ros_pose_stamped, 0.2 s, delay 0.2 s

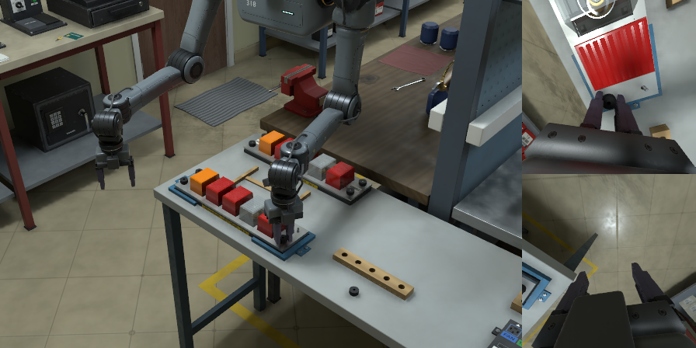R 541 -246 62, 0 0 -100, 73 -68 0, 80. L 425 296 45, 0 -1 -100, -82 58 0, 24. Base. Camera 1496 1072 1154, -65 -51 -56, -62 79 -1
right_pose: {position: {x: 0.5405, y: -0.2460, z: 0.0620}, orientation: {x: 0.916, y: 0.401, z: 0.000, w: 0.002}}
right_gripper: {position: 0.0800}
left_pose: {position: {x: 0.4247, y: 0.2961, z: 0.0445}, orientation: {x: 0.459, y: -0.889, z: 0.003, w: 0.001}}
left_gripper: {position: 0.0238}
base: {forward: 0.0000, left: 0.0000, turn_left: 0.000}

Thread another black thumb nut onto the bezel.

right_pose: {position: {x: 0.5406, y: -0.2457, z: 0.0624}, orientation: {x: 0.916, y: 0.401, z: 0.000, w: 0.002}}
left_pose: {position: {x: 0.4245, y: 0.2961, z: 0.0435}, orientation: {x: 0.458, y: -0.889, z: 0.003, w: 0.000}}
left_gripper: {position: 0.0387}
base: {forward: 0.0000, left: -0.0003, turn_left: 0.000}
